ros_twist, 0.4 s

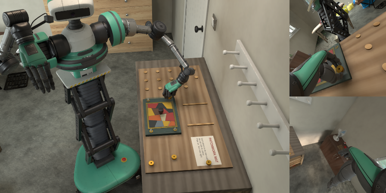R 507 -305 691, 0 0 -100, 100 0 0, 96, tips 15 -12 123, 21 106 124, 4 106 125, -13 107 122, -28 104 102. L 267 434 61, -2 -4 -100, 39 92 -4, 22, tips 15 -27 125, 24 -64 126, 7 -63 126, -10 -40 66, -22 -39 60. Base. Camera 1401 -438 1319, -64 39 -66, 54 84 -4

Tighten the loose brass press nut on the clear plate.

right_twist: {linear: {x: 0.000, y: 0.000, z: 0.000}, angular: {x: 0.00, y: 0.00, z: 0.00}}
right_gripper: {position: 0.096}
right_thumb: {thumb_x: 0.000, thumb_y: 0.000, thumb_z: 0.000}
right_index: {index_x: 0.000, index_y: 0.000, index_z: 0.000}
right_middle: {middle_x: 0.000, middle_y: 0.000, middle_z: 0.000}
right_ring: {ring_x: 0.000, ring_y: 0.000, ring_z: 0.000}
right_little: {little_x: 0.000, little_y: 0.000, little_z: 0.000}
left_twist: {linear: {x: -0.001, y: 0.001, z: -0.001}, angular: {x: -0.01, y: 0.01, z: -1.71}}
left_gripper: {position: 0.005}
left_thumb: {thumb_x: 0.002, thumb_y: -0.031, thumb_z: -0.008}
left_index: {index_x: -0.003, index_y: 0.015, index_z: -0.004}
left_middle: {middle_x: -0.001, middle_y: 0.008, middle_z: -0.005}
left_ring: {ring_x: 0.000, ring_y: 0.000, ring_z: -0.008}
left_little: {little_x: 0.002, little_y: 0.000, little_z: -0.008}
cmd_vel: {linear: {x: 0.000, y: 0.000}, angular: {z: 0.000}}
